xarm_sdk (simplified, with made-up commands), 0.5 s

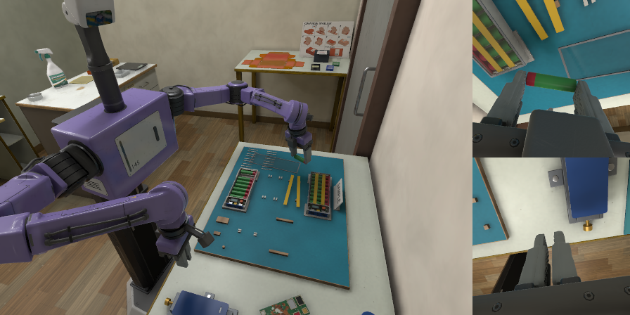R 422 -240 131, 0 0 -100, 14 -99 0, 10. L 585 344 102, 14 16 -98, -88 47 -5, 61. Base. Camera 730 -516 723, -36 72 -59, 91 42 -5
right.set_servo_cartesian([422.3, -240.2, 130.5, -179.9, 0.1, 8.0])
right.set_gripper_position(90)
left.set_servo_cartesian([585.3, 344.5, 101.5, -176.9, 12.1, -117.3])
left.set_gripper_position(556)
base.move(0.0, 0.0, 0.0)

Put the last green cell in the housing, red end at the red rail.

right.set_servo_cartesian([422.2, -240.2, 130.8, -179.9, 0.1, 8.1])
left.set_servo_cartesian([473.2, 277.9, 93.9, -178.0, 4.7, -96.6])
left.set_gripper_position(474)
